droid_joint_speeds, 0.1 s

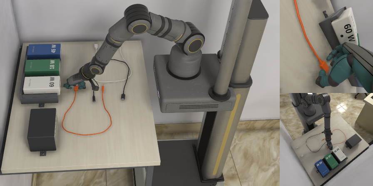R joints -20 52 -21 110 25 -15 -18, 525 -53 3, -2 -32 -95, 100 -5 0, 18, tips 13 18 91, 14 61 91, 5 37 62. Torso joints 575. Base. Camera 413 1276 1281, -10 -71 -70, -99 9 5

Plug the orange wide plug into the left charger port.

[0.02, 0.10, 0.02, -0.08, 0.01, -0.02, 0.02, 0.78, 0.000, 0.000, 0.000, 0.000, 0.000, 0.000, 0.000, 0.000, 0.000, 0.000, 0.000, 0.000, 0.00]
